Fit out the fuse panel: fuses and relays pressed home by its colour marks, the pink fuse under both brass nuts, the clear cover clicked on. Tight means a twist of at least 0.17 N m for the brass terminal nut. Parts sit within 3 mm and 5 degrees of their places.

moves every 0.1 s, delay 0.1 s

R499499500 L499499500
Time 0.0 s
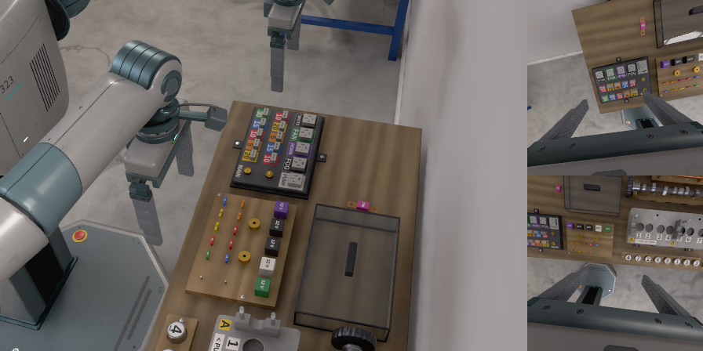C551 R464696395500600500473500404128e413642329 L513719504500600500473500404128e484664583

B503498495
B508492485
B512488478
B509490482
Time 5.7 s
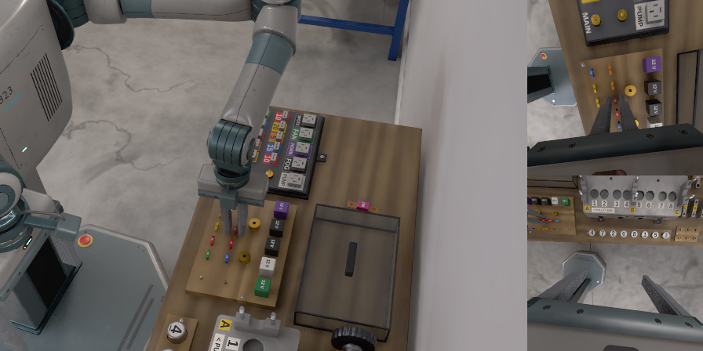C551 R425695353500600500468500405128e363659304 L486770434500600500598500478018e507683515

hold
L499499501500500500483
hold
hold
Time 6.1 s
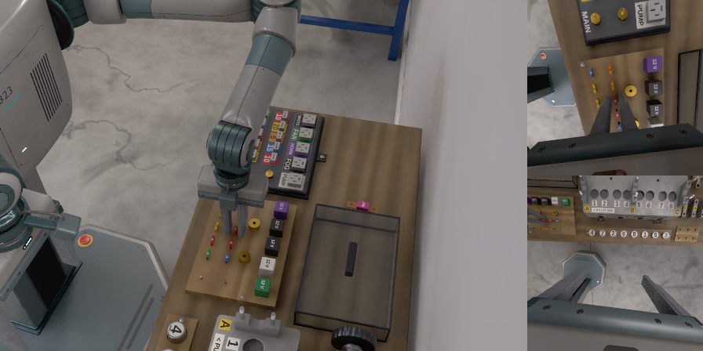C551 R425695353500600500468500405128e363659304 L486770434500600500598500478009e507684515

L500499502
L500498502
L500492502
L500485502
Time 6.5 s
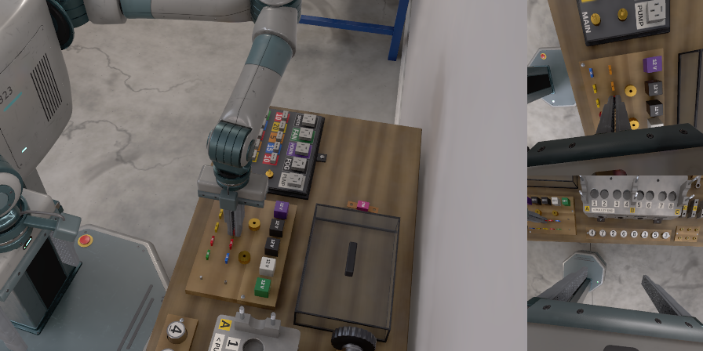C551 R425695353500600500468500405128e363659304 L486770434500600500598500478004e507684515

L502476510e500482510
L506471520
R499498502 L512474537
L516481551
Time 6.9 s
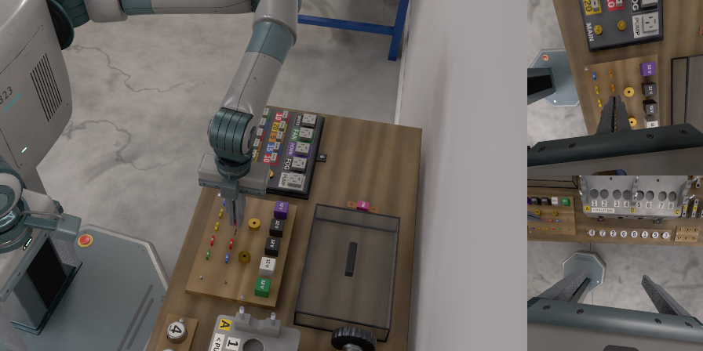C551 R425695353500600500468500405128e363658304 L487763437500600500598500478004e507679517

L520490561
L521495566
L521498567e489499568
L521499568e485499567
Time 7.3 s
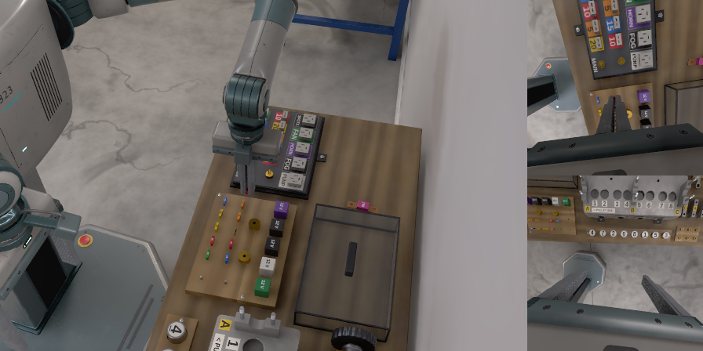C551 R425695353500600500468500405128e363658304 L494760456500600499598500478004e505677536

L521499568e481498568
L521500568e478501565
L522499567e475502564
L522499567e473504560
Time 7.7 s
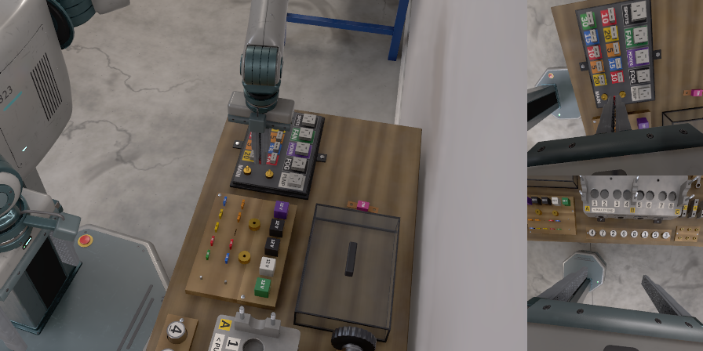C551 R425695353500600500468500405128e363659304 L501760477500600499598500478004e500676558

L522500567e470502559
L522500567
L521500565
L519500562
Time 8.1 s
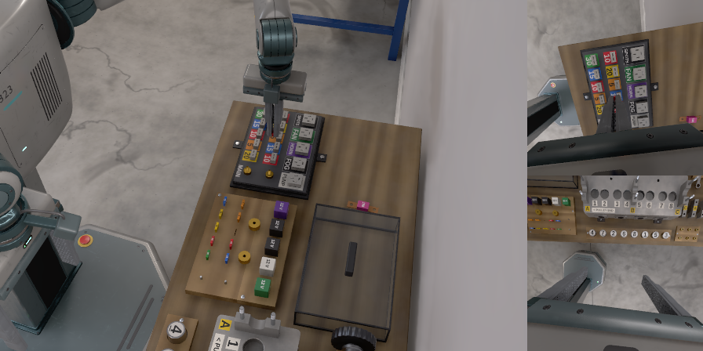C551 R425695353500600500468500405128e363658304 L508760498499600499598500478004e490677578

L517502554
L514505546
L510507533
L507508522
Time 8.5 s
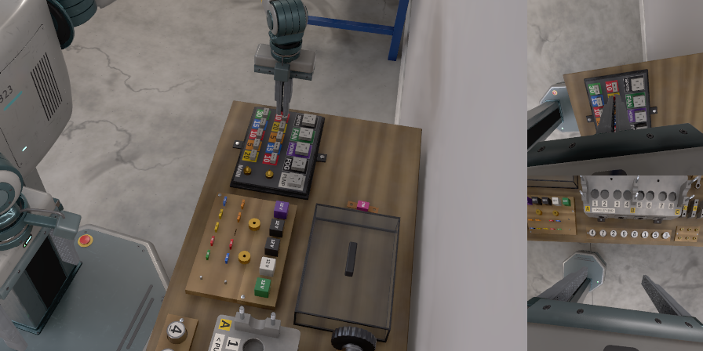C551 R425695353500600500468500405128e363659304 L513761515499600499598501478004e481679591

L503506512
hold
hold
L499500501
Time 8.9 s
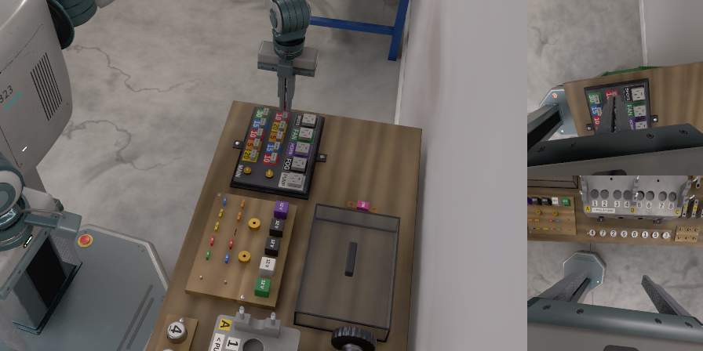C551 R425695353500600500468500405128e363658304 L515763519499600500598500478004e478680594

hold
hold
hold
hold
L499499499
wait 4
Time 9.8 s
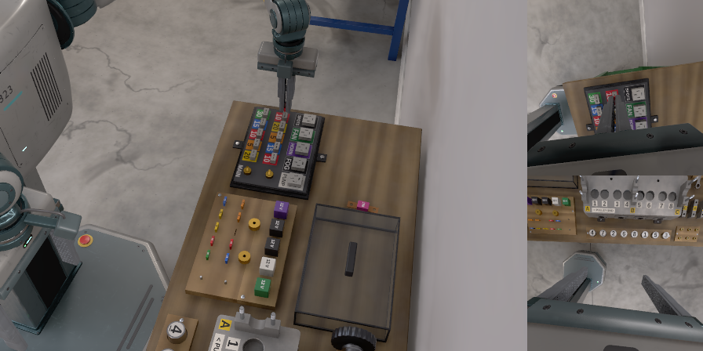C551 R425695353500600500468500405128e363658304 L515763519500600500598500478004e478681594

L499501501
L499503501
L499506501
L499508501
L499509501
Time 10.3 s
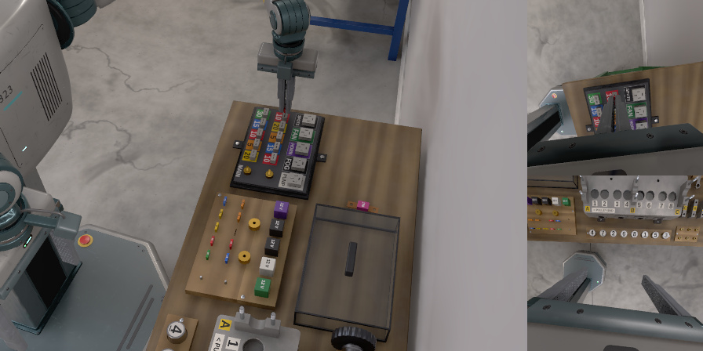C551 R425695353500600500468500405128e363658304 L514764519499600500598501478004e478681594

L500509500e502500498
L500510500
L500512500
L500515500
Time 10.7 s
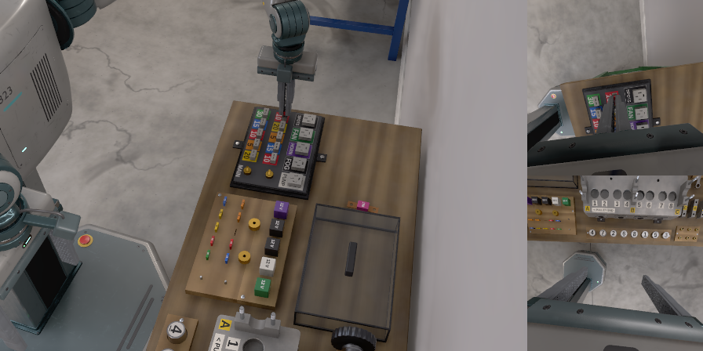C551 R424695353500600500468500405128e363659304 L514766519500600500598500478004e479681594

L500517501
L500512501
L499505501
L499501501
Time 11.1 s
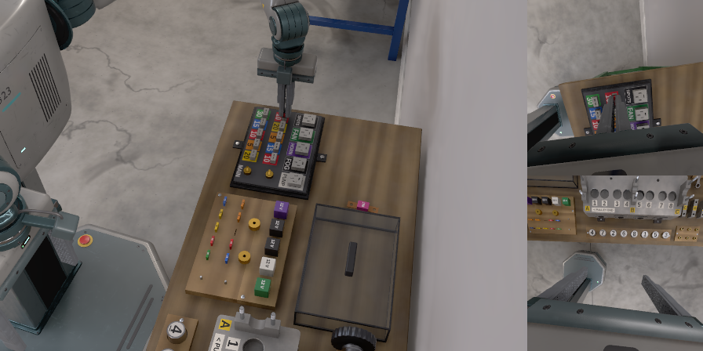C551 R424695353500600500468500405128e363659304 L514768518500600500598500478004e479682593

L499497501
L499496501
hold
hold
